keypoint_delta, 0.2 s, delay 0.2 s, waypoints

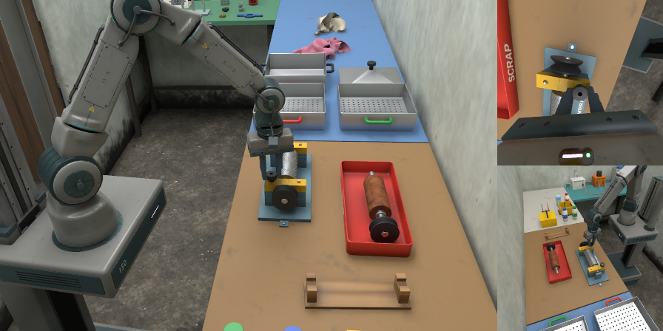R 24 688 993, 0 100 -1, -99 0 -15, 28. Camera 1647, -3 55 83, 100 5 0

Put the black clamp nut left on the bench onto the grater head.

R499499499469499481534499523
